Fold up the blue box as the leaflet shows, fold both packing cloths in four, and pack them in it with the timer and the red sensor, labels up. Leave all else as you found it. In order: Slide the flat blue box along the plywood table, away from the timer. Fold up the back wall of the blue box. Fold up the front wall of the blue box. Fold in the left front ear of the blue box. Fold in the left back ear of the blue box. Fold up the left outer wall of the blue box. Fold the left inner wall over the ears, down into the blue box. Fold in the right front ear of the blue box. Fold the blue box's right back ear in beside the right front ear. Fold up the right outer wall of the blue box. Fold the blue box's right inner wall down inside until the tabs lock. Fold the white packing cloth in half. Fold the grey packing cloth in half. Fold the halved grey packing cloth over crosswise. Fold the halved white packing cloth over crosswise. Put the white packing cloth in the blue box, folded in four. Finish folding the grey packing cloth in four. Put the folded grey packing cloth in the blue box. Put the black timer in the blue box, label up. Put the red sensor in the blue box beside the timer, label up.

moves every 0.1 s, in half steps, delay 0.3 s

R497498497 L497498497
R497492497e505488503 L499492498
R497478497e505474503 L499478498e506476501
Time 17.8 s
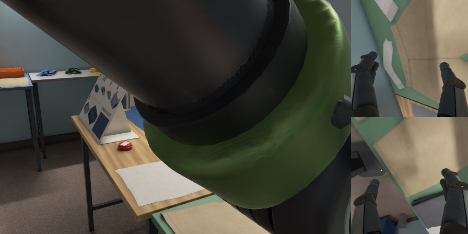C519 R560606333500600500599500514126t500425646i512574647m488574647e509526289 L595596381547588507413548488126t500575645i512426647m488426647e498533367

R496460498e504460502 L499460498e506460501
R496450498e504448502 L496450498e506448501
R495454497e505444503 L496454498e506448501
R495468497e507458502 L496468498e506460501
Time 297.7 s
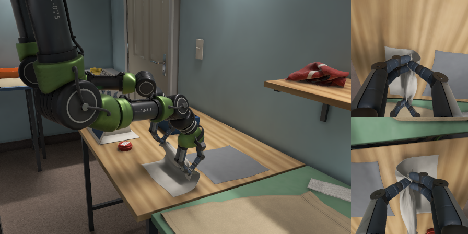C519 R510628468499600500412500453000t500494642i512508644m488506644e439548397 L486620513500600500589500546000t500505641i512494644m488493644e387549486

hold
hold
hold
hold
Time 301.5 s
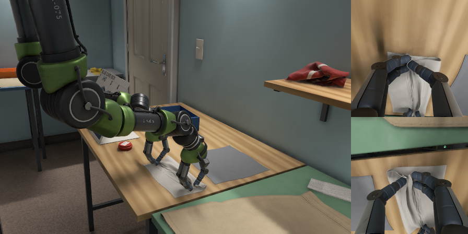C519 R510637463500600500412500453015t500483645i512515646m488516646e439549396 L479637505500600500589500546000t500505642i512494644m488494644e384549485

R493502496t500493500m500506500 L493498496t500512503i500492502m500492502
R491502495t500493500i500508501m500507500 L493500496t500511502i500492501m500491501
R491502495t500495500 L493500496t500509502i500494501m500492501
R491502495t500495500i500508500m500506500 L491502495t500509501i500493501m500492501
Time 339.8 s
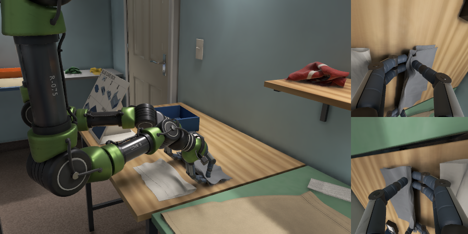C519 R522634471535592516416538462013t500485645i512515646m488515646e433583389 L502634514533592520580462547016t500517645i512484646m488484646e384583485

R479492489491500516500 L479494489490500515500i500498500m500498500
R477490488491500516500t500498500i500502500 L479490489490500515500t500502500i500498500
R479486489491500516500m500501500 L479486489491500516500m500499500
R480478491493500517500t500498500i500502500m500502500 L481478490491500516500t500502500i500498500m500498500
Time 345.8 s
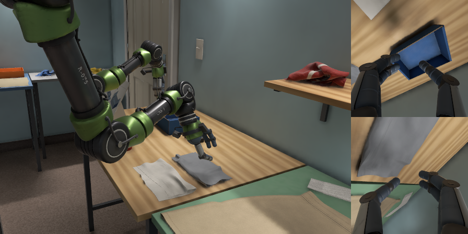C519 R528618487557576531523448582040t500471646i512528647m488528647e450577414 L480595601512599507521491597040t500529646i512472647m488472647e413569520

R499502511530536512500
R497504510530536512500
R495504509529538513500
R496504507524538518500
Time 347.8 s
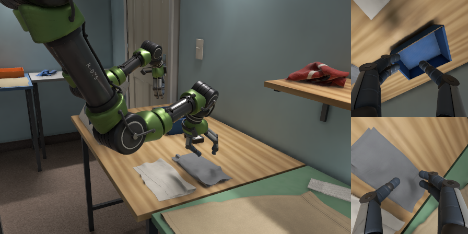C519 R525622496538590518591467473040t500471646i512528647m488528647e460573418 L480595601512599507521491597040t500529646i512472647m488472647e413569520

R491506504498542524500
R492504502498542524500
R492506502498542524500
R491508500499542522500
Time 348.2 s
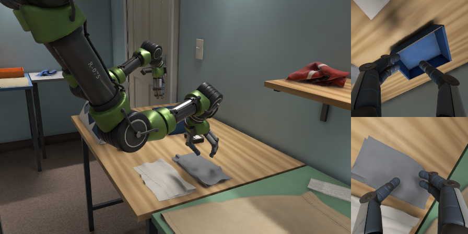C519 R524624497529595512585480451040t500471646i512528647m488528647e463571420 L480595601512599507521491597040t500529646i512472647m488472647e413569520

R493508501499542522500
R493510501499542522500
R496512500498542524500
R496516498498542524500
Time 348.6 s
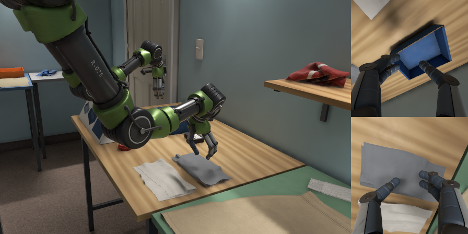C519 R522625498518598505572490431040t500471646i512528647m488528647e464570421 L480595601512599507521491597040t500529646i512472647m488472647e413569520

R498520499498538521500
R498532499500526513500
R498540499
R497534496
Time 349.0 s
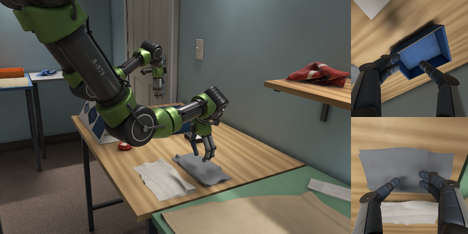C519 R521628498504600501553498415040t500471646i512528647m488528647e467569422 L480595601512599507521491597040t500529646i512472647m488472647e413569520

hold
hold
R499500497
hold
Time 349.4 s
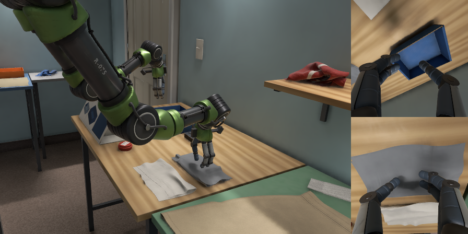C519 R521634498500600500546500411040t500471646i512528647m488528647e467568422 L480595601512599507521491597040t500529646i512472647m488472647e413569520

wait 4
L499496497
hold
hold
R499502497
R499508497
R499510497
R499510497
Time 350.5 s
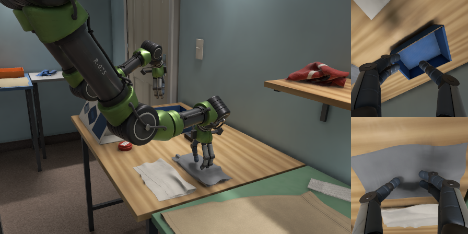C519 R521634498500600500546500411040t500471646i512528647m488528647e467568422 L480595601512599507521491597040t500529646i512472647m488472647e413569520

R496510498
R496510498
R496508498
hold
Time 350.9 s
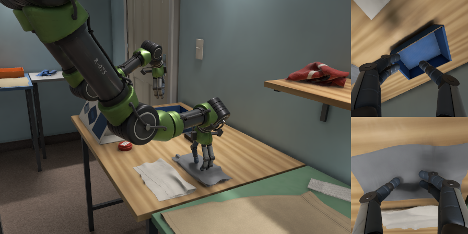C519 R521636498500600500546500411040t500471646i512528647m488528647e467568422 L480595601512599507521491597040t500529646i512472647m488472647e413569520

hold
Rt500502500i500498500m500497500
Rt500507498i500495499m500495499 L499498497
Rt500514496i500490498m500490498
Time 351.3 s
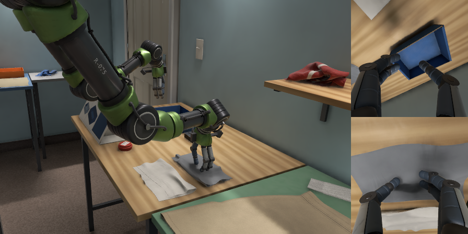C519 R521637498500600500546500411040t500471645i512528646m488528646e467568422 L480595600512599507521491597040t500529646i512472647m488472647e413569520

Rt500517495i500486497m500487497
Rt500515495i500487497m500487497
R499500497500500500500t500509498i500491498
R499498497t500502501i500496500m500496500
Rt500498503i500500502m500500502
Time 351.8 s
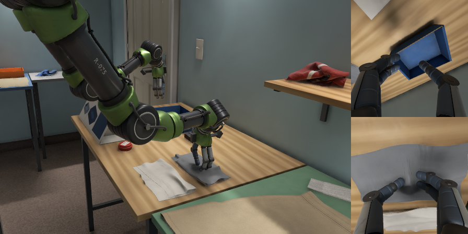C519 R521637498500600500546500411014t500486641i512517644m488517644e467568422 L480595600512599507521491597040t500529646i512472647m488472647e413569520

Rt500497503
Rt500497502
Rt500499501i500500501m500500501
hold
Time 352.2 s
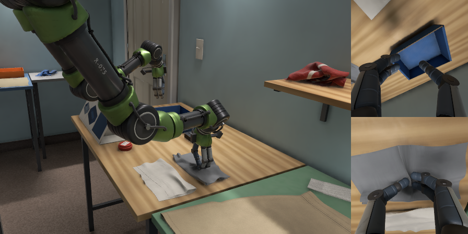C519 R521637498500600500546500411005t500490642i512512644m488512644e467568422 L480595600512599507521491597040t500529646i512472647m488472647e413569520

Rt500502500i500499500m500499500
Rt500508497i500494498m500494498
Rt500514494i500489496m500489496
Rt500516492i500487495m500487495 L499498497
Rt500515492i500487495m500488495
Rm500488495
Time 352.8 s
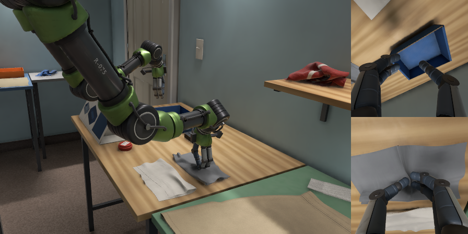C519 R521637498500600500546500411000t500493642i512509644m488508644e467568422 L480595600512599507521491597040t500529646i512472647m488472647e413569520

Rt500516492
Rm500488495
Ri500487494
Ri500486494m500487494
Rt500516491
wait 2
R499496497t500513494i500489496m500490496
R499494497498500499500t500511495i500491497m500491497
R499490497t500507497i500494498m500495498
R498486499t500497501i500502500m500503501
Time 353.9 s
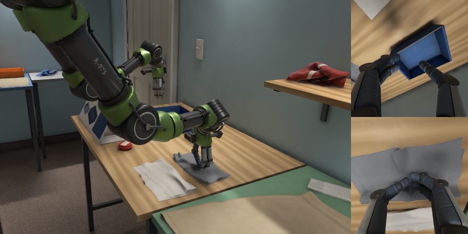C519 R521637498500600500546500411000t500493642i512508645m488508644e467568422 L480595600512599507521491597040t500529646i512472647m488472647e413569520

R498486499t500489503i500508502m500509502
Rt500488503i500509502m500509502
R497496501t500489502i500510501m500510501
R497496501t500495501i500505501m500505501
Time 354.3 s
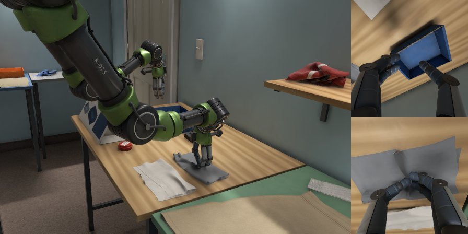C519 R521635498501600499546499411007t500488644i512512646m488512646e467568423 L480595600512599507521491597040t500529646i512472647m488472647e413569520

R496496503t500494500i500506500m500506500
Ri500505500
R496498500t500494500i500506500m500506500
hold
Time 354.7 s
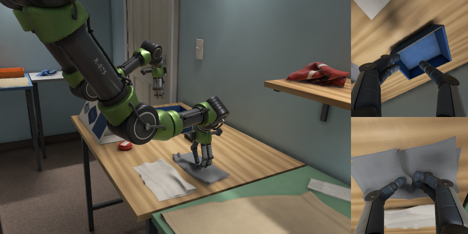C519 R521635499501600499546499411022t500480645i512519647m488519646e467568423 L480595600512599507521491597040t500529646i512472647m488472647e413569520

R496498500t500495500i500505500m500506500
R497498501t500496500i500504500
R497498501t500495500i500506500m500505500
R497498501
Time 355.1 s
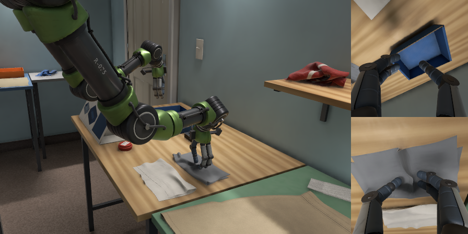C519 R520635499501600499546499411036t500473645i512526647m488526646e467568423 L480595600512599507521491597040t500529646i512472647m488472647e413569520

Rt500495500i500505500m500505500
R497498501i500504500
R497498501t500494500i500505500m500506500
Rt500496500i500504500
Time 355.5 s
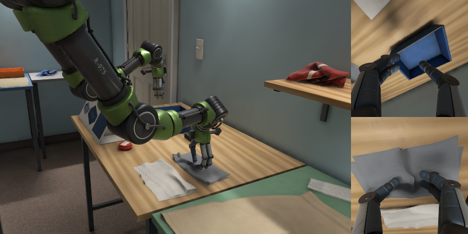C519 R520635499501600499546499411045t500468645i512531647m488530646e467568423 L480595600512599507521491597040t500529646i512472647m488472647e413569520

hold
R498500499
R498502499
R499506497
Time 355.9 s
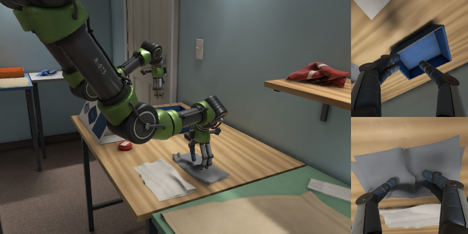C519 R519635500501600499546499411055t500463645i512535647m488536646e467568423 L480595600512599507521491597040t500529646i512472647m488472647e413569520

R497510496
R499510497
R499510497
R499506497
R499506497
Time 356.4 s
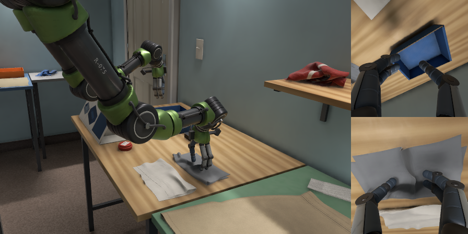C519 R519637500501600499546499411055t500463645i512536647m488536646e467568423 L480595600512599507521491597040t500529646i512472647m488472647e413569520

hold
Rt500506500i500495500m500496500
R498506499t500513498i500490499m500490499
R496506500t500521495i500483497m500484497
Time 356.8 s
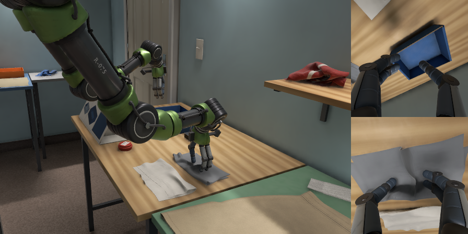C519 R519637500501600499546499411056t500463645i512536647m488536646e467568424 L480594600512599507521491597040t500529646i512472647m488472647e413569520

R495504502t500524492i500480495m500480495
R495502502t500516495i500484497m500484497
R495500502t500507499i500492499m500492499
R495498504t500497502i500500501m500500501
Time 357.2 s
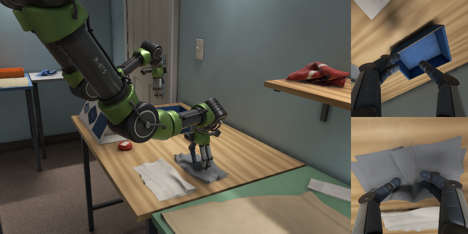C519 R519638500501600499546499411021t500483641i512521644m488521644e467568424 L480595600512599507521491597040t500529646i512472647m488472647e413569520

R495498504t500490505i500507503m500507503
R495498504t500486506i500510504m500510504
R496500503t500491504i500507503m500507503
R496502503t500494503i500506503m500505503
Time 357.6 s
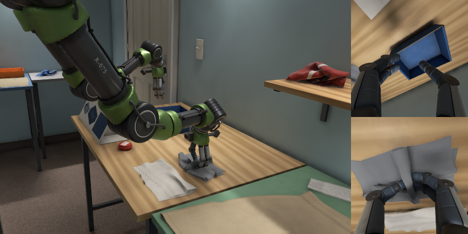C519 R519638501501600499546499411010t500488640i512515643m488515643e467568424 L480595600512599507521491597040t500529646i512472647m488472647e413569520

R496504503t500499501i500501501m500500501
R496504503t500504499i500496499m500497499
R496506503t500512496i500489497m500490497
R496504503t500519492i500484495m500484495
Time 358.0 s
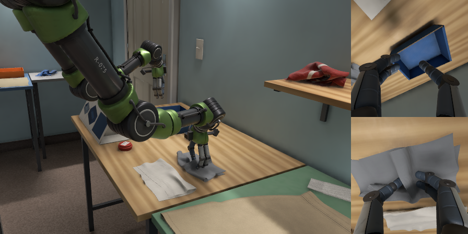C519 R518637502501600499546499411026t500479645i512521646m488522646e467567425 L480595600512599507521491597040t500529646i512472647m488472647e413569520

R495502502t500519491i500484494m500484494
R495500502t500514494i500487496m500487496
R495498504
R495498504i500489496
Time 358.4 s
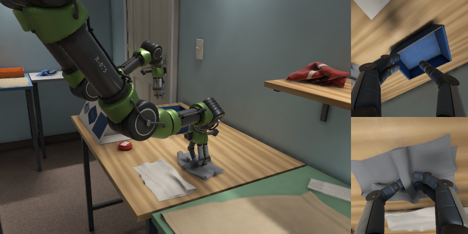C519 R518638503501600499546499411001t500492640i512510643m488511643e467567426 L480595600512599506521491597040t500529646i512472647m488472647e413569520

Rt500513494i500488495m500489496
R496500503
R496498503
R495498504i500487495m500488495
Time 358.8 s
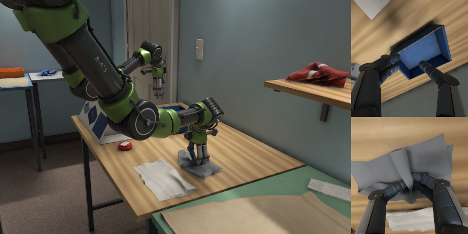C519 R517638504501600499546499411000t500492641i512510644m488510644e467567426 L480594600512599507521491597040t500529646i512472647m488472647e413569520

hold
R496498503
Rt500514494
hold
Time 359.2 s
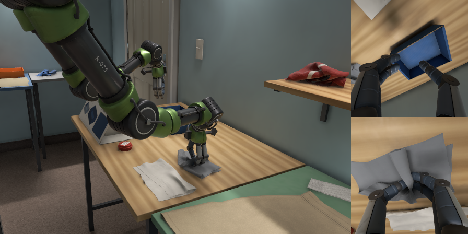C519 R517637505501600499546499411000t500492641i512510644m488510644e467567427 L480595600512599507521491597040t500529646i512472647m488472647e413569520

Rt500514493
R499500497t500515493i500486494m500487495
hold
hold
Rm500486494
